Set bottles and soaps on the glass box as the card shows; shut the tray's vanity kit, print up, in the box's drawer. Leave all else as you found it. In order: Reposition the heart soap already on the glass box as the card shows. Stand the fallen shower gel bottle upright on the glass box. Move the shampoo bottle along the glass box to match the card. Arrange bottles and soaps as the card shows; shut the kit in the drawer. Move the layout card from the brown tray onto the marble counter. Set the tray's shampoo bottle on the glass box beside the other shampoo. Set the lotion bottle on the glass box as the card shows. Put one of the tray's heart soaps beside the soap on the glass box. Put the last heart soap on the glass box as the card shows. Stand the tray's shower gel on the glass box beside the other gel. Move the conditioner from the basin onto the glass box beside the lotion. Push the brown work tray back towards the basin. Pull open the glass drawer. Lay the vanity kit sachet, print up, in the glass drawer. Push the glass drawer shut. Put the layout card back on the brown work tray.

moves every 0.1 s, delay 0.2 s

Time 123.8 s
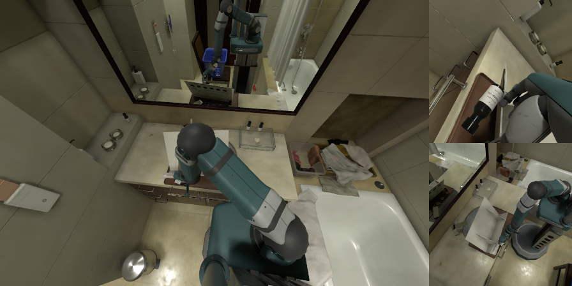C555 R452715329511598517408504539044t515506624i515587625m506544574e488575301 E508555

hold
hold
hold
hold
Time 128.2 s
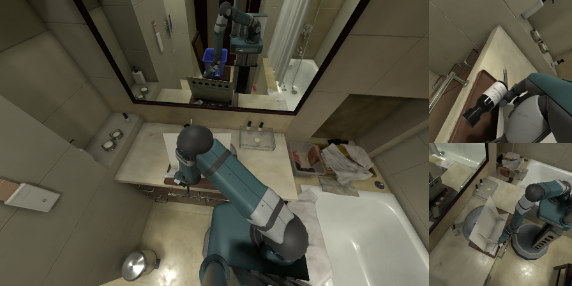C555 R452721332511598518409503540044t515506624i516587625m506544574e486581304 E508555

R503512507500501499500i499499500
R502512507500502500500
R502513507i499498500
R502512507500502500500
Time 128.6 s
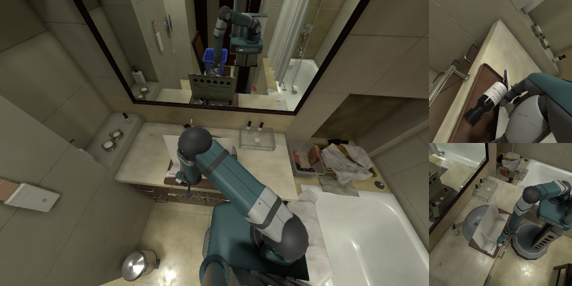C555 R453726334512598517409503542044t515506624i515588625m506544574e486586306 E508555

R502511505
R502510504i499498501
R502510503
R501509503
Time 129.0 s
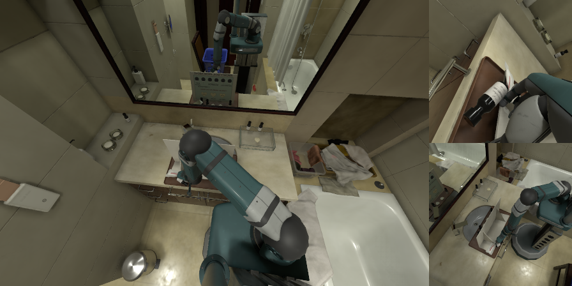C555 R453731336512598517410504543044t515506624i515587625m506544574e485591308 E508555

R501508502
R501508502i499499499
R500508502
R500508501
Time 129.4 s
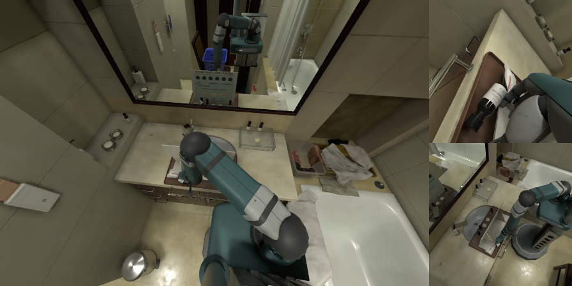C555 R454735337512598517410504544043t515506624i515586626m506544574e485595309 E508555

R500506501
Ri501500500
R501500500
hold
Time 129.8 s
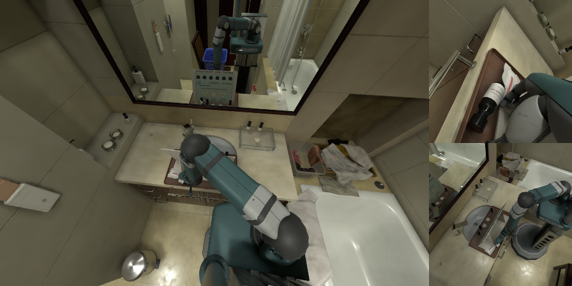C555 R453738337512598517410504544043t515506624i514586625m506544574e484597310 E508555

hold
hold
hold
R501498500500501500500
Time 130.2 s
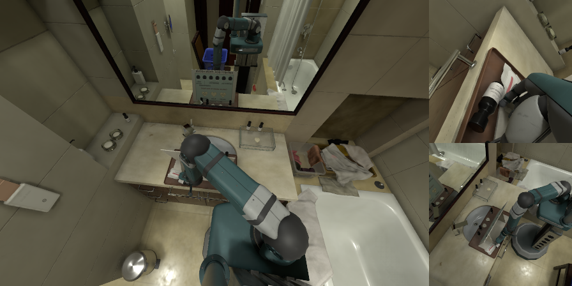C555 R454738337512598517410504544044t515506624i515587625m506544574e485597310 E508555

hold
hold
R500500500500500500500
hold
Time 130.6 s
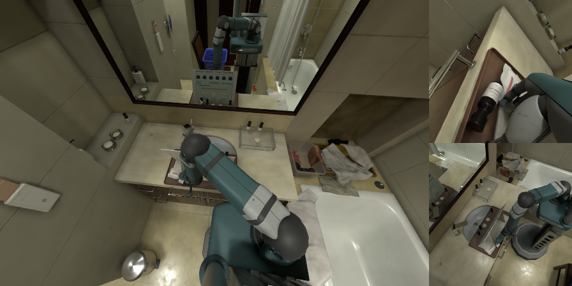C555 R454737337512598517410504544044t515506624i515587625m506544574e485597310 E508555

hold
hold
hold
hold
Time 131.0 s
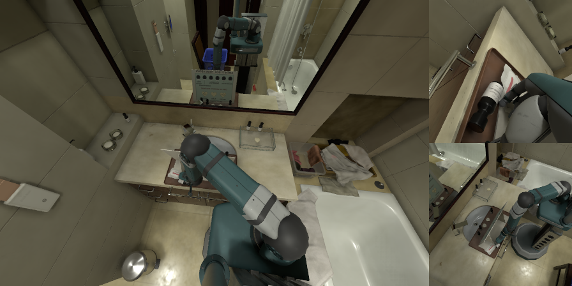C555 R454738337512598517410504544044t515506624i515587625m506544574e485597310 E508555

hold
hold
hold
hold
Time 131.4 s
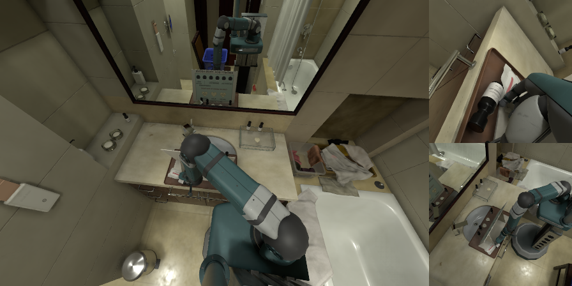C555 R454738337512598517410504544044t515506624i515587625m506544574e485597310 E508555

hold
hold
hold
hold
